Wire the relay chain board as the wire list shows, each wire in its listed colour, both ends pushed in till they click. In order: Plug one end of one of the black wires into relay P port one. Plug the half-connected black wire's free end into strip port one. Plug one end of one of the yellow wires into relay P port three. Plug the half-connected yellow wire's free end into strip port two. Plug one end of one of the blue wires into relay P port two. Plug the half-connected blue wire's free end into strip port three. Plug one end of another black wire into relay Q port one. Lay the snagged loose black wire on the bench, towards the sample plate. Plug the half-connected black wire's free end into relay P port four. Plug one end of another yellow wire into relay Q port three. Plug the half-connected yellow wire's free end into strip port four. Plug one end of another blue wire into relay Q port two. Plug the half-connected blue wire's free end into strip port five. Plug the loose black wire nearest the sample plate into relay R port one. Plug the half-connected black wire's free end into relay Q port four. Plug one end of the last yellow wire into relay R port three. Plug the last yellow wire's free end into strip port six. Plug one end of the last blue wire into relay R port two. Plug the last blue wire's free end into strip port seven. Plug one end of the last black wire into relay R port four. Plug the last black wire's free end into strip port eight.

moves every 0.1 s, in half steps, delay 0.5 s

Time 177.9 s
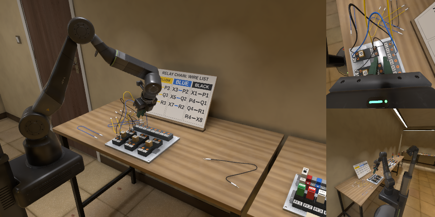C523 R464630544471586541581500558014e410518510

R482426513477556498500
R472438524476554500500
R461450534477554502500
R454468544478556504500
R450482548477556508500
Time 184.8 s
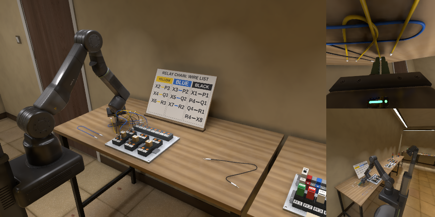C523 R413661615478562575404500472005e405534548

R498466496497496499500
R496446497495486498500
R495436498491472495500
R495434498486460493500
R495436498481452489500
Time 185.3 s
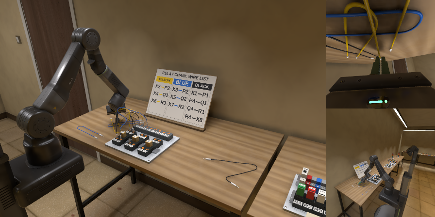C523 R413658615478562575404500472005e404533547

R494438496481448487500
R494440496482446486500
R496442495483446484500
R496446495487446482500
R493448494489448481500
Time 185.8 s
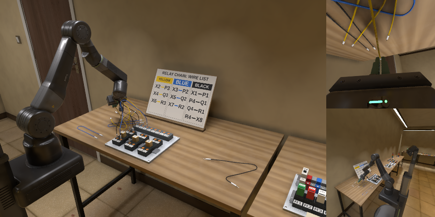C523 R412642614462571559416500446005e395523542

R495450494489448481500
R494450492491446480500
R494452492494446478500
R494450492497448479500
R496450491499448479500
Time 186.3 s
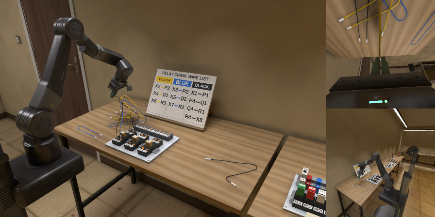C523 R411627613453584526453501412005e388521543

R498452490500446478500
R496452491503446479500
R496450491505448478500
R497448488508448479500
R497446488508448480500
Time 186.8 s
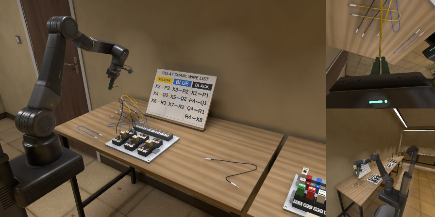C523 R410614612465593500501500400005e380519543

R499446489511448481500
R499444489513446481500
R498440487514446482500
R497434488516448486500
R498430487516452488500
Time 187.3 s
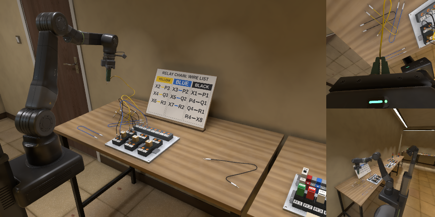C523 R409600609486599493549500413005e372514537

R498440490514460491500
R499466494508480494500
hold
R499500498500500500500
hold
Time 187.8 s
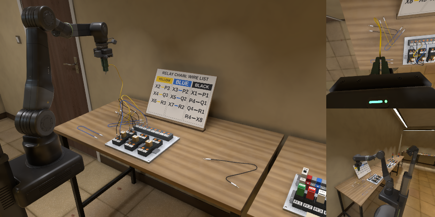C523 R409584607502600504584500446005e365507524

hold
hold
hold
R501500497
hold
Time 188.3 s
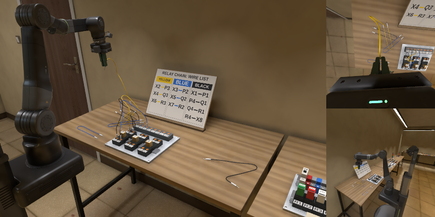C523 R408579606504600508589500455005e364506520

hold
hold
hold
hold
hold
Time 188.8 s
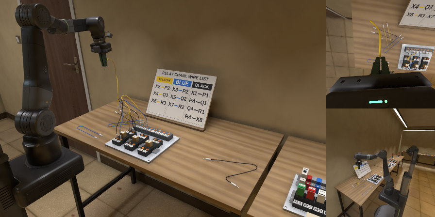C523 R409580606504600508589500454005e364506520

hold
hold
hold
hold
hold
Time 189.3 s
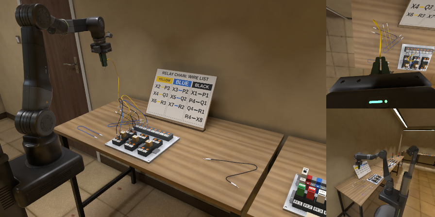C523 R409580606504600508589500454005e364506520

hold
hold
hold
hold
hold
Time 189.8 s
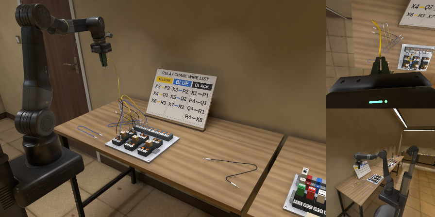C523 R409580606504600508589500454005e364506520

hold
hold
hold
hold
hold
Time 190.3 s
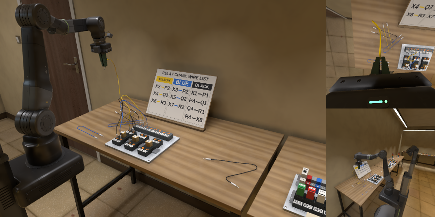C523 R409580606504600508589500454005e364506520

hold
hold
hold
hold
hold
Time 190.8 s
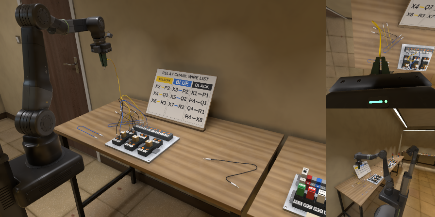C523 R409580606504600508589500454005e364506520

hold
R503472492
R507442488
R513412481
R517396476502500499500
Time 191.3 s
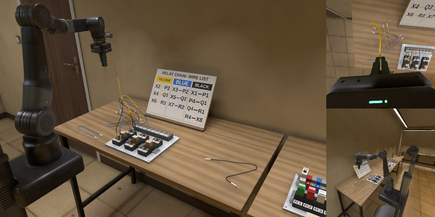C523 R409580606504600508589500454005e364506520

R526388466504500498500
R533388453504500498500
R545400437504500498500
R555418425504500498500
R567442413504500498500
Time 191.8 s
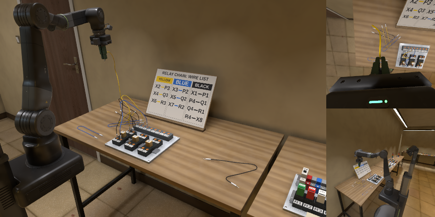C523 R411563603505600509589500454005e364505517

R573462406504500498500
R576480400503500496500
R577490397503500496500
R577496397503500496500
R578496399503500496500
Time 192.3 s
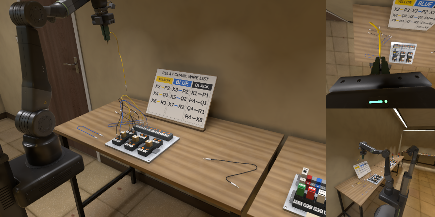C523 R425539586506599513589501455005e365503509

R578496399503500496500
R578496399503500496500
R578496399503502496500
R577496401504502498500
R576496400504500498500
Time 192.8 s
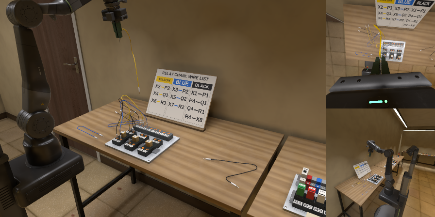C523 R446535558508598516589500455005e366502501

R578498399503500496500
R578496399503500496500
R576496400503500496500
R576502400
R575510402502500499500
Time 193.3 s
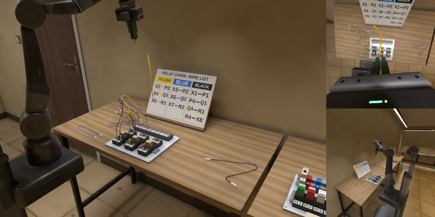C523 R467534531509597520589501455005e375503499

R568534410502500499500
R560562421
R540590444
R520612468
R505622491
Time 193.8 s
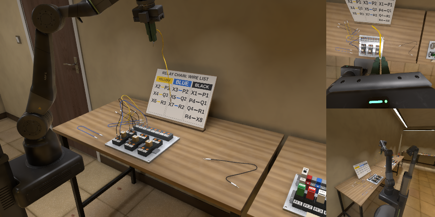C523 R489535503511597523589501455005e394509495

R495624503
R490624507
R491624509
R491616509
R491610509
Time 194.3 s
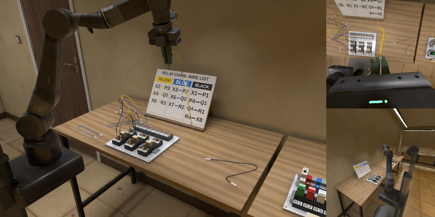C523 R499560490511597524589501455005e400511491

R484608514505500496500
R478610524512500492500
R465612539518500491500
R456610552520500491500
R443600567521500488500
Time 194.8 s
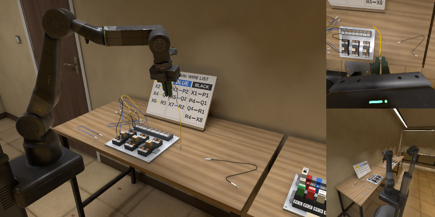C523 R497593492511597523589500455005e401512491

R433586578523500487500
R428572585523500489500
R426560591522500490500
R423546594516500492500
R423536594513500494500
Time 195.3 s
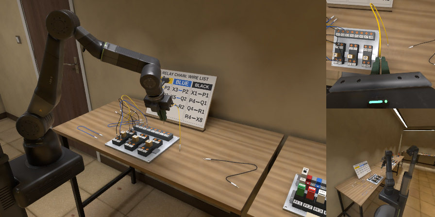C523 R488624504519591538589500455005e403513493

R435538582
R450544563
R470548539
R486542518
R494526505
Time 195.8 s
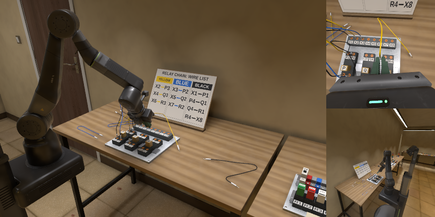C523 R468639529527581552589500454005e401512499

R498508501502500499500
R497498499
hold
hold
hold
